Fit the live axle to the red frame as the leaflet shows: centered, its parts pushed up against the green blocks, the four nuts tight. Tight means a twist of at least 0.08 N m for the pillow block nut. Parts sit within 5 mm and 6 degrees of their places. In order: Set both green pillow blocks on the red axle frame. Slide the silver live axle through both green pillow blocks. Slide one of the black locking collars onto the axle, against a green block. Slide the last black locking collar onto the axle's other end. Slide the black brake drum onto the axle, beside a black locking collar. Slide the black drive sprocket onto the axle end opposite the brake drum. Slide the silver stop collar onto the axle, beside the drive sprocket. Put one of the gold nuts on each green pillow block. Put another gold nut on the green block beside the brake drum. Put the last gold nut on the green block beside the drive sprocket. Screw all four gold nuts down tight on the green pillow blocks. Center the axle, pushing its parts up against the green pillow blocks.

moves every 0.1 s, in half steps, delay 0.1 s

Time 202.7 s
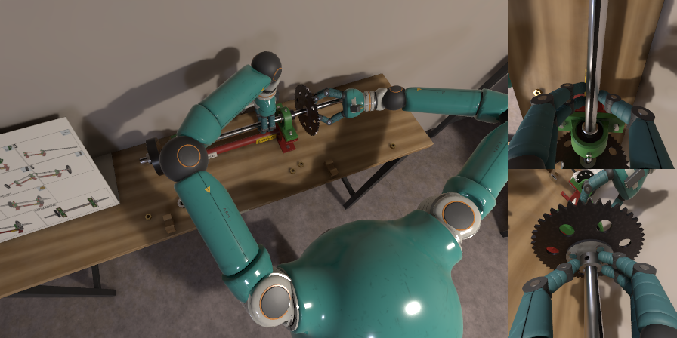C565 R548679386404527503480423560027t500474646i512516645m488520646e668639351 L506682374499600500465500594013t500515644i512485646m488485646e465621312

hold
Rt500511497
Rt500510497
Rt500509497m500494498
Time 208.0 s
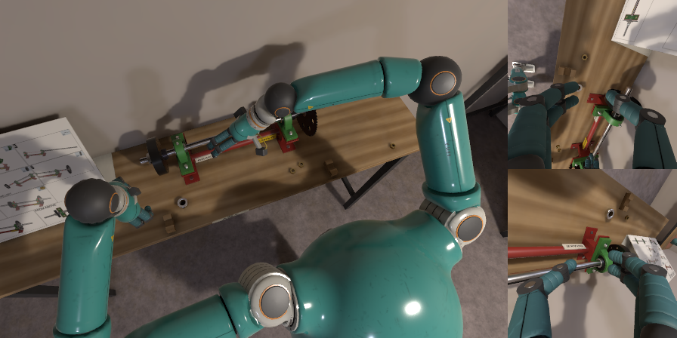C565 R477667341442581496439453435046t500468645i512531647m488531647e585604345 L426661301489595530444469577040t500529645i512472646m488472646e433644219

R420542438524480494500 L416498426510492502500
R418542439523480492500 L420498429510492502500
R420542438523478492500e409552446 L432498439508494503500e523508463
R424540441523478492500e416560447 L446500454505496502500e519498472
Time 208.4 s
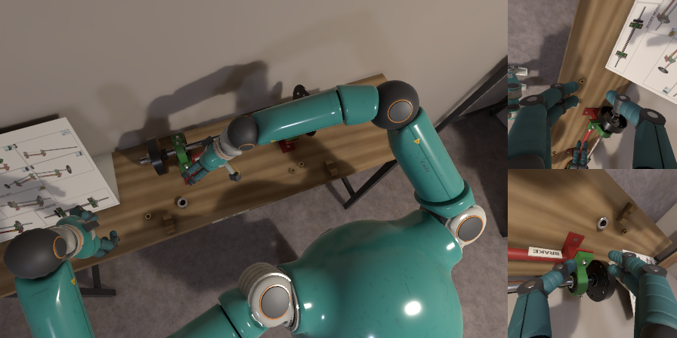C565 R460676328446584502449469420046t500468645i512531647m488531647e564609333 L408660285487592537440463571040t500529645i512472646m488472646e439650208

R434534451520482494500 L465498468503496501500
R446528461516486496500 L479498482503498501500
R465518471510490497500 L489500492
R480510483505494497500
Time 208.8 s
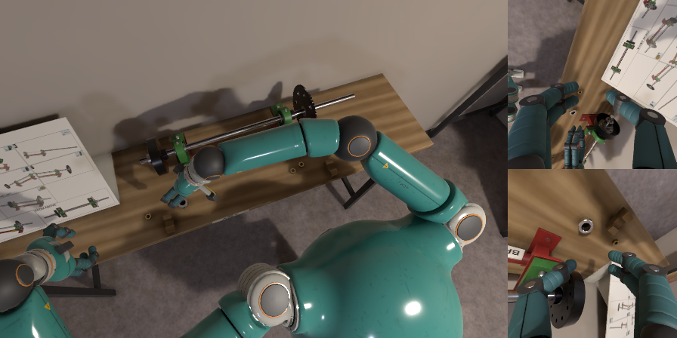C565 R446683317450586507460484410046t500468645i512531647m488531647e548621322 L400660277486591539438461568040t500529645i512472646m488472646e442650204

R491504496
hold
R500500500
hold
